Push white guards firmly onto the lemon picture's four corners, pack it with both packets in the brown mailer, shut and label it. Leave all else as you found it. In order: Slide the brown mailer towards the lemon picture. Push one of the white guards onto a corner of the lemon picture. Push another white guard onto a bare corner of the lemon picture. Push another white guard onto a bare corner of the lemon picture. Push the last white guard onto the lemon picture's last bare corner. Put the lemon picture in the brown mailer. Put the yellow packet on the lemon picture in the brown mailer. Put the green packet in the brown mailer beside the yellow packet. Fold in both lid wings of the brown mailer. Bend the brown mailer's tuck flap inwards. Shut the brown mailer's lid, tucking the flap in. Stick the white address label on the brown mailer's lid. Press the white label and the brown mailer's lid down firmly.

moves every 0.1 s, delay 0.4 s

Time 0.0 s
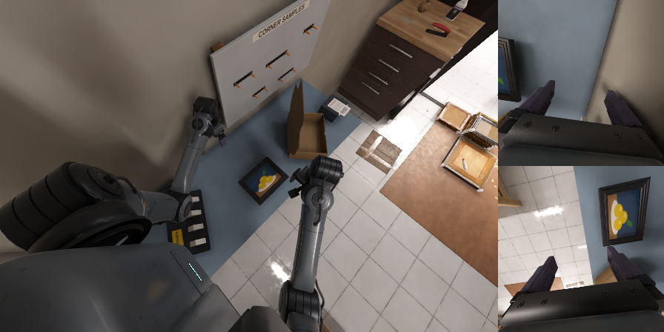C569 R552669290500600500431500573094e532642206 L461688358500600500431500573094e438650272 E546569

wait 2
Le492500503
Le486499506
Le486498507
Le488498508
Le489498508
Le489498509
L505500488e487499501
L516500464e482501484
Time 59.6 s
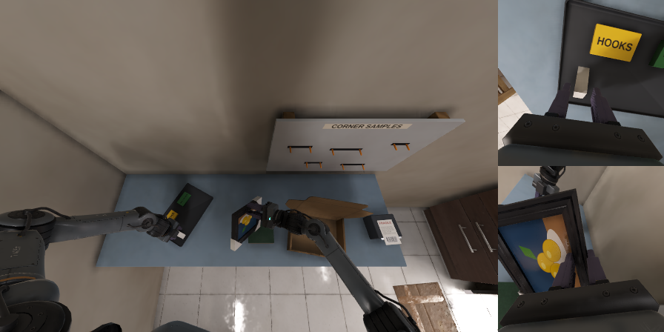C563 R499699297416539537502434575026e587642208 L407744276500600500548500588040e369609260 E515563

hold
L500500500500500500479
hold
hold
hold
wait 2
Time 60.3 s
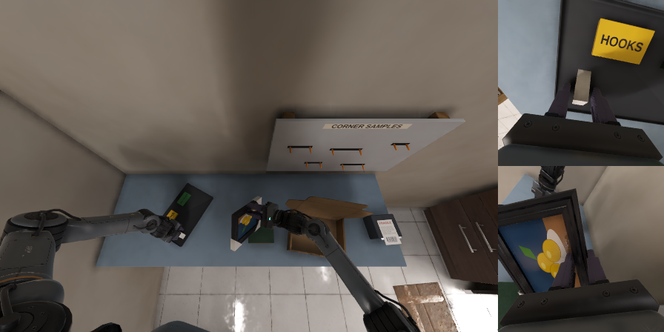C563 R499699297416539537502434575026e587642208 L407749276500600500548500588040e373613260 E515563

hold
hold
L500481500
L502462500500501499500
L511455505501508497500
R500499500 L526456508502517495500
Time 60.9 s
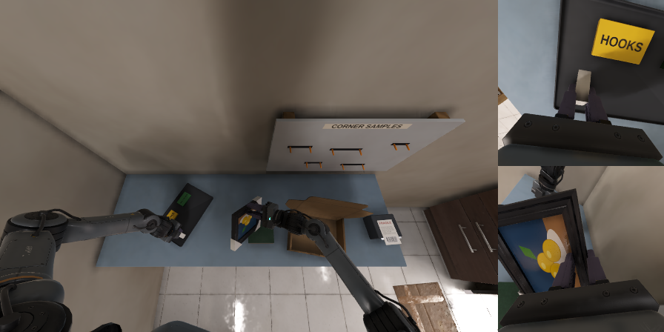C563 R499699297416539537502434575026e587642208 L407749276500600500548500588022e373613260 E515563

L540456512502525493500
L548456515503530492500
L551456516503532491500e502487513
L551456514503533491500e505489515
L551456515503532491500e507492516
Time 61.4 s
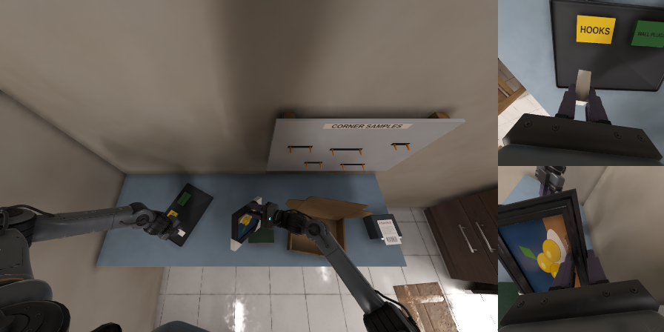C563 R499699297416539537502435576026e587642208 L415729278505600502563495578022e365602260 E515563

L551456515503532490500
L550456514503532490500
L549457513503532491500
L547461509503530492500
L544465504502526492500
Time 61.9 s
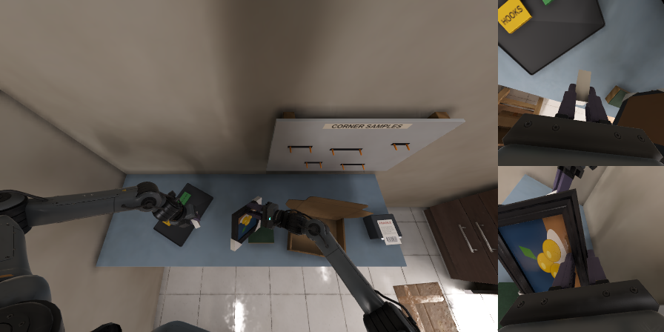C563 R499699297416539537502435576026e587642208 L443704287523597499594478528022e367595267 E515563

L539472497501518494500
L535478492501511497500
L533481488501509498500e520501517
L530484487501508498500e519501515
L518491492e512500509
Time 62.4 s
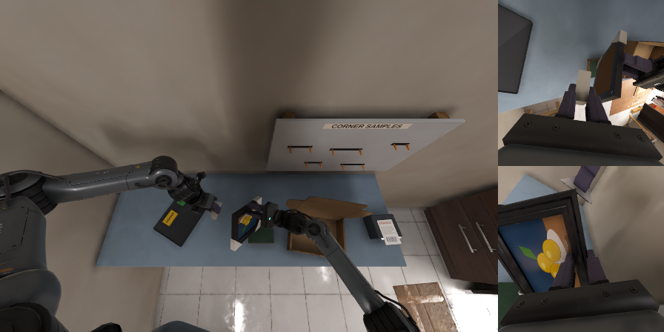C563 R499698297416539537502435576026e587642208 L468683291535593488589463474022e376594278 E515563

L506497497500501499500
hold
hold
L502505500
L504509499500500501500
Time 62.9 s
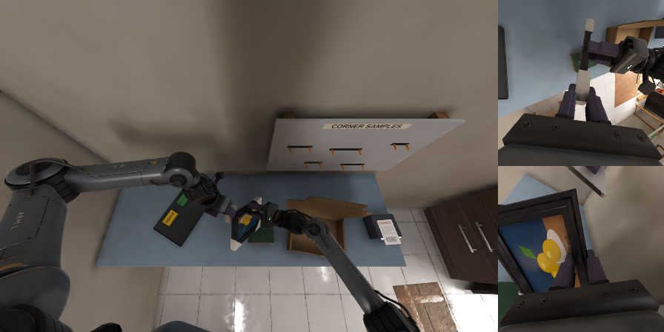C563 R499699297416539537502435576026e587643208 L482675286536592485584461462022e386595286 E515563

L505511498
L505512499
L505512499
L505512498
L505512498
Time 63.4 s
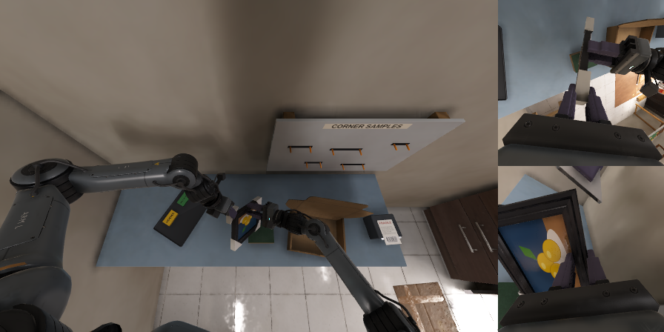C563 R499699297416539537502435576026e587642208 L483677285536592485584461462022e387596286 E515563

L504512498
L503507499
hold
hold
hold
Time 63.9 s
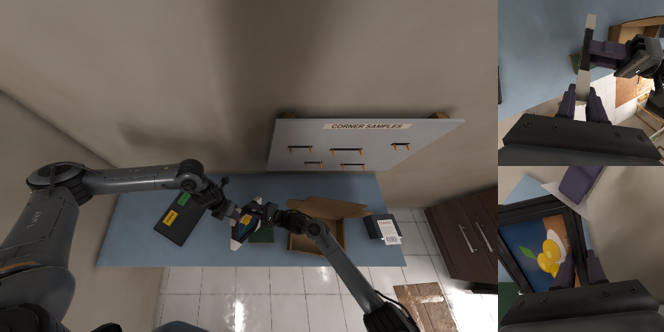C563 R499699297416539537502435576026e587642208 L486684285536592485584461462022e390600287 E515563

hold
L500500500500500500490
hold
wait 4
L500501500
L501503500
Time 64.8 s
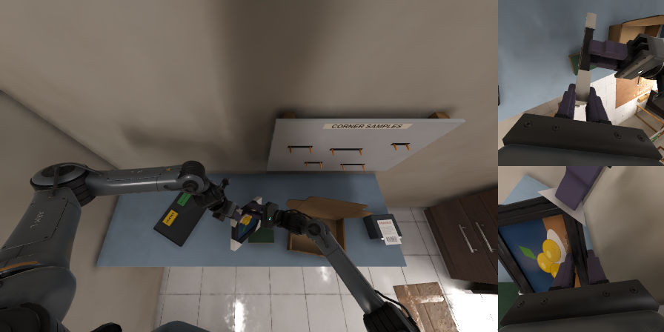C563 R499699297416539537502435576026e587642208 L486685284536592485584461462023e391601287 E515563

L502504499
L503505499
hold
L503505499
hold
hold
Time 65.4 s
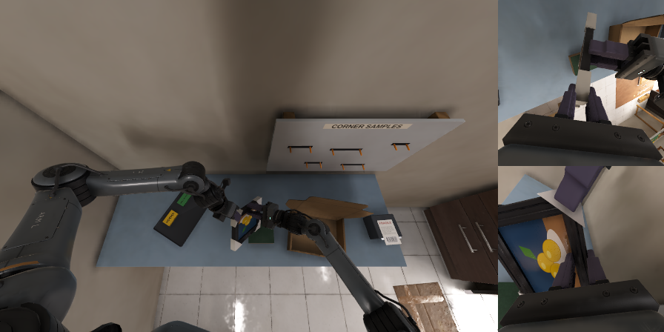C563 R499699297416539537502435576026e587642208 L487686284536592485584461462022e391601287 E515563

L502505498500500500513
hold
hold
L503505499
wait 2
L496490502500500500530
L490474505
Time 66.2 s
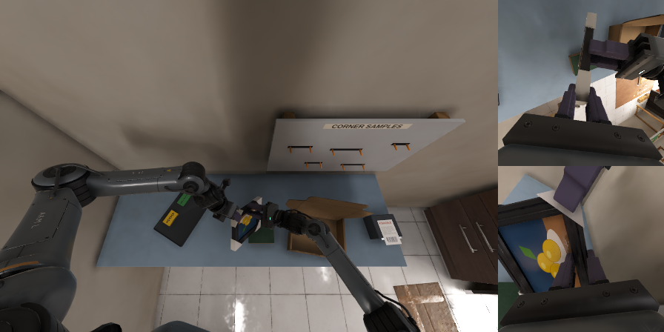C563 R499699297416539537502435576026e587642208 L487686284536592485584461462022e391602286 E515563

L480471509
L469483513501500501500
L460502515501501503500
L452520515502501505500
R499497497502496498500 L447533511502501506500
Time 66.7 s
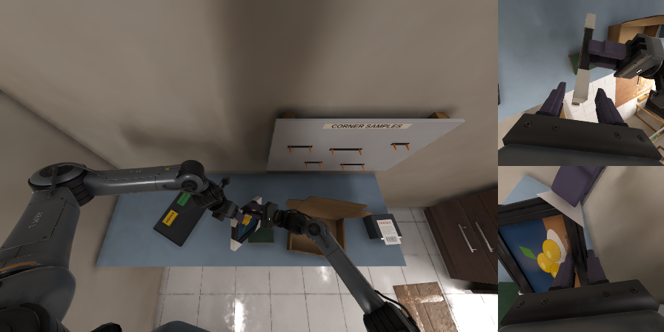C563 R499699297416539537502435576026e587642208 L485682285536592485584461462063e389599287 E515563

R495493491505489495500 L446539506503502506500
R494489486509482493500e513488519 L447540504503502506500
R495487483511477491500 L447540503503501507500e486498486
R500489478513474489500 L447540503504501507500
R507491473515471488500 L447539503504501507500
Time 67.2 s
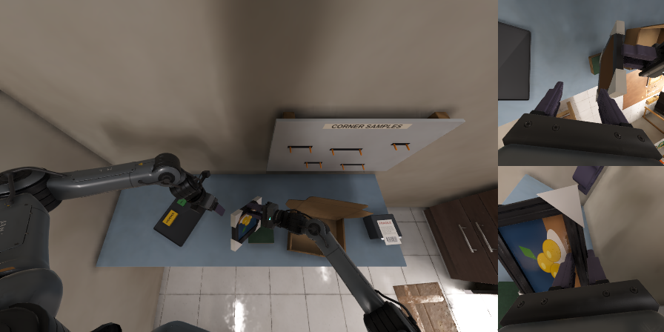C563 R499698296415540535500433575026e587642209 L463686292530595487586468460065e377594279 E515563

R516496469516468487500 L447540502503501507500
R525500468517466485500 L447540503503502507500
R534505466518465485500 L447540503503502506500
R543511464518464485500 L447539503503501506500
R550516465518464484500 L447539502503501507500
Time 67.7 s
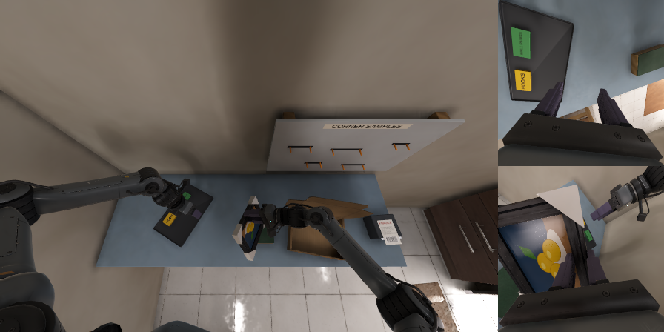C563 R498693285415551508458423548026e595633220 L433708294518598492588481456065e369594271 E515563

R557519468518464483500 L447540503504501507500
R563523471518464484500e521478498 L459530502503501505500
R567526475519464484500e521480493 L482513500
R569528480519465484500e520484488 L497502502501500501500
R568529485518466484500e518487484
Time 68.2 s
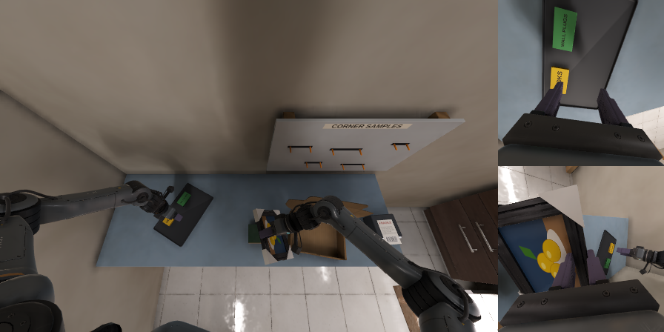C563 R515696269435573481427432489026e605621227 L407728295507600496588493453065e369599267 E515563

R566530490517467485500e517489481
R561529496517469486500e515491480
R552525502514475488500e512493483
R541520507510483491500
R530515511506491495500
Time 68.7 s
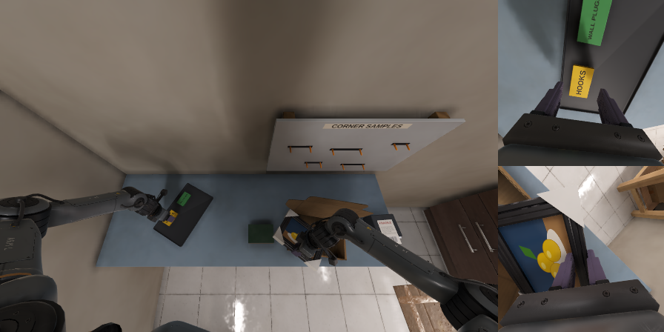C563 R550710255475595481444470423026e616611222 L393738296500600500588500452065e370603266 E515563

R521511511
R512506508
R504502504
hold
hold
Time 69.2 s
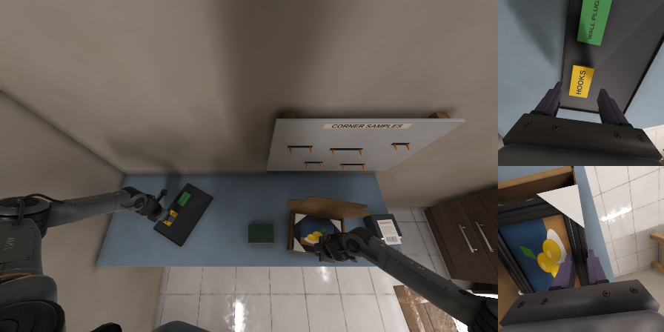C563 R578724255501600499483499402026e621608215 L393738296500600500588500452065e370603266 E515563

R500499500502500500500
hold
hold
hold
R500510505501500499500 L500506500
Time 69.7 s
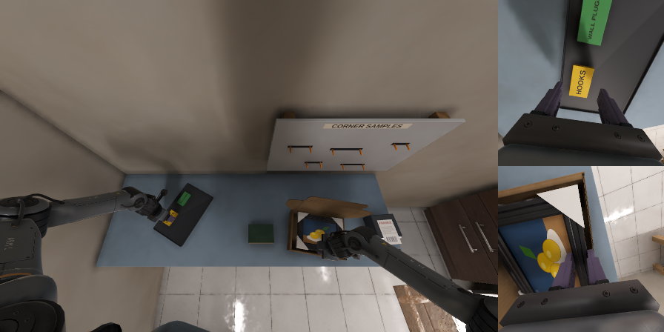C563 R582726257501600500484500401026e621608216 L393738296500600500588500452065e370603266 E515563

R501522508502501499500 L500513499
R500528506 L500515499
R501529502 L500514500
R500528501 L501514500
R500525501 L499515499e510509504
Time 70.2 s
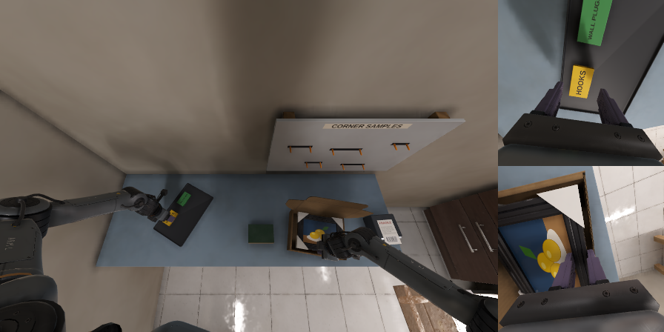C563 R582728258502600501484501401026e620609216 L393739296500600500588500452065e371604266 E515563

R500519500 L500515500
R500512500 L500513501
R500505501 L500508499
R501501501
hold
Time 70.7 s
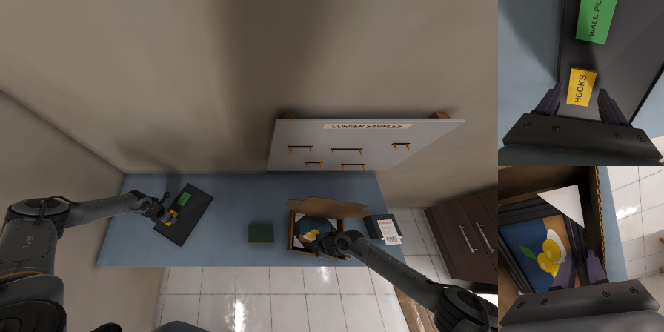C563 R582744259502600501483502401026e612618219 L393747295500600500588500452065e375610268 E515563

R500501501500500500510 L500500501500501500476
R500501501500500500505
hold
hold
R500500499
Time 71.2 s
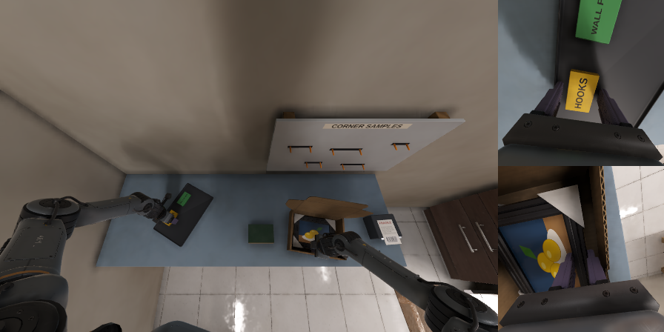C563 R582748259502600502483502401026e611620219 L393751295500600500588500452065e378612268 E515563

hold
hold
hold
R500490500 L500481500500499500496
R500479500e512486499 L500463500
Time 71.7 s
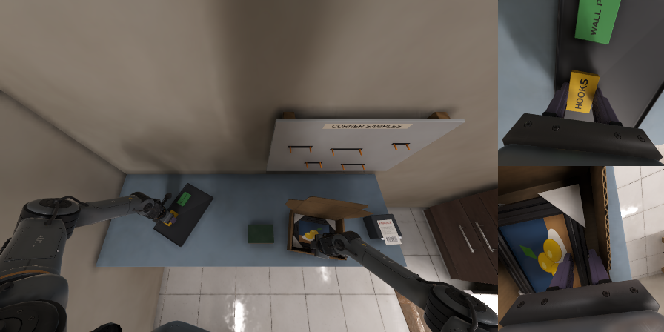C563 R582748260502600502483502401031e610620219 L393751296500600500587500451044e378612268 E515563

R500467501 L499456501
R500460500 L500461499
R501456499 L500476498500501500500
R500458500
R501474500
hold
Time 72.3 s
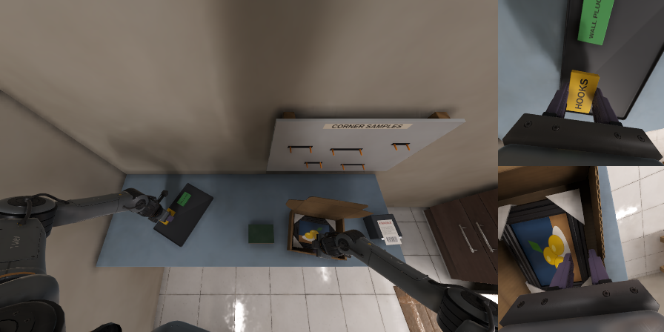C563 R582739260502600502483502401031e615615218 L393738296500600500588500452044e370603267 E515563

R499500500
hold
hold
B502494499
B505483496
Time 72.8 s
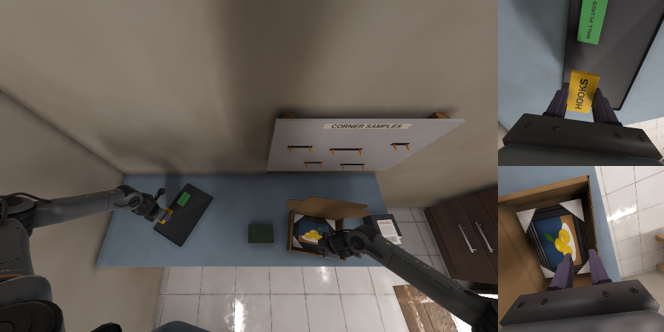C563 R583723259502600502483502401031e622607215 L393732295500600500587500451044e367598265 E515563

B509470494
B512459492
B515451490
B517445489
B518441488
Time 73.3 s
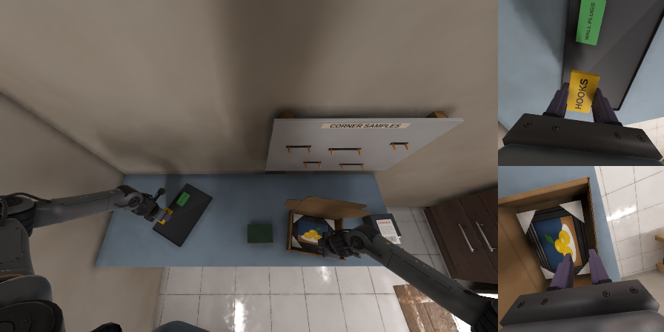C563 R582723259501600502483502401031e623607215 L392732295500600500587500451044e369598266 E515563

L501500500 B517440488
B517442488
B516446489
B514453491
B511463493
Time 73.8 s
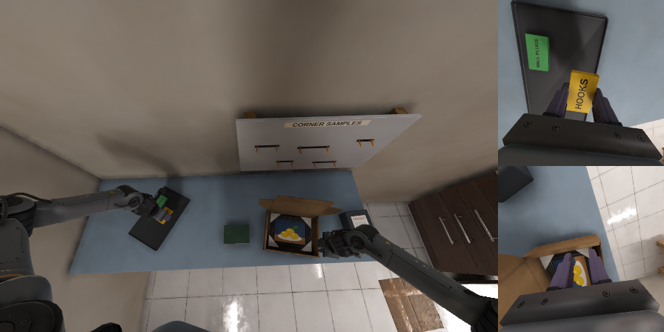C563 R582723259502600502483502401031e625607214 L392732295500600500587500451044e371598266 E515563

B508474494
B504486497
hold
L497499500
hold
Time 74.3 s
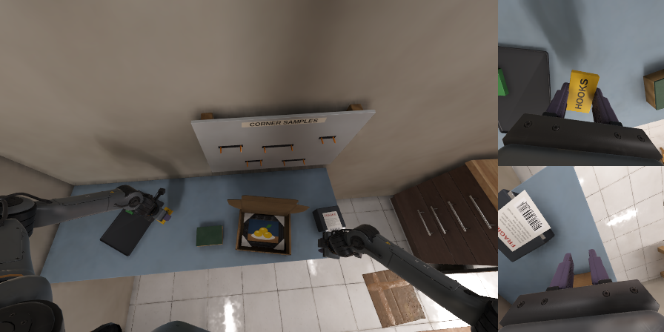C563 R583723259502600502483502401031e622607215 L393732295500600500587500451044e367598265 E515563

hold
hold
hold
R496490507500484500500 L523495497500490500500
R493479513499467500500 L546490493500480499500
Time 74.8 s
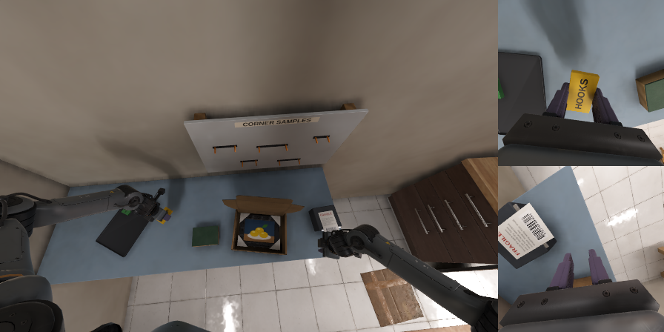C563 R582723259501600502483502401031e622607215 L392732295500600500587500451044e367598265 E515563

R493474517499462500500 L557489492499476499500
R492476515499462500500 L555489492499476499500
R491477515500461500500 L554489492499476499500
R492476515500461500500e499484517 L554489492499476499500
R492476515499462500500 L554489492499477499500
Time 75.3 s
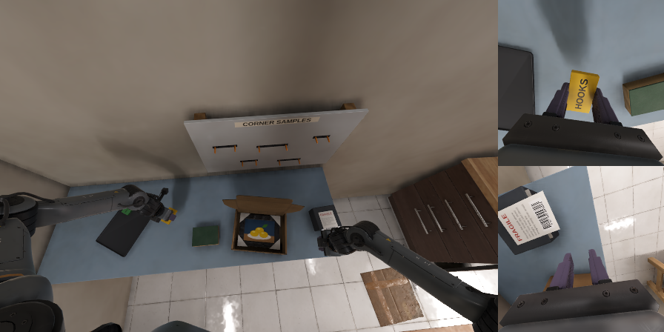C563 R581718262501600502507502400031e622605217 L402730294500600501594500465044e368599266 E515563

R492476516499462500500 L554489492499477499500
R491476515499462500500 L554489492500476499500e526516514
R492475515499462500500 L554489492500476499500
R492475516500462500500 L554488493499476499500
R492476516500462500500 L554489492499476500500
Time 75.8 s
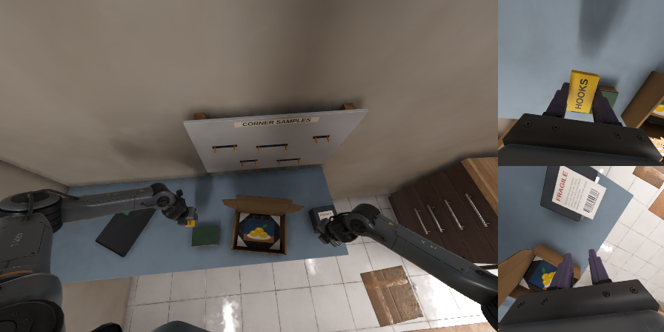C563 R577705271500600501572501431031e622596226 L432723290502600500600498509044e375606271 E515563

R492476516501462501500 L554489492499476500500
R492475516501462501500e498479511 L554489493499476499500
R491475516502462502500 L554489492499476499500
R491474517502461502500 L554489492500476499500
R491475516501461501500 L554489492500476499500e548513505
